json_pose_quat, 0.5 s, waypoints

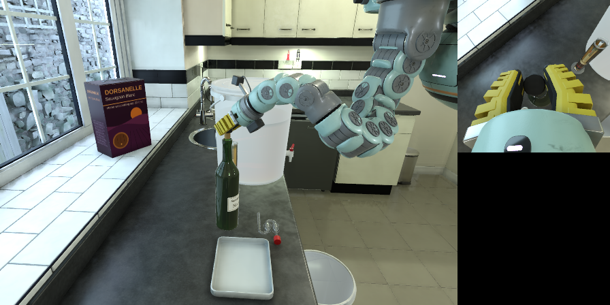R 667 -15 337, 64 -42 -64, -56 -83 -1, 27. Camera 612 710 565, 6 -92 -39, -100 -7 0
{"arm": {"position": [0.667, -0.015, 0.337], "rotation": [0.120, 0.865, -0.265, 0.408], "gripper": 0.027}}

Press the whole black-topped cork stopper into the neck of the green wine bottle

{"arm": {"position": [0.668, -0.014, 0.326], "rotation": [0.121, 0.868, -0.265, 0.402], "gripper": 0.021}}
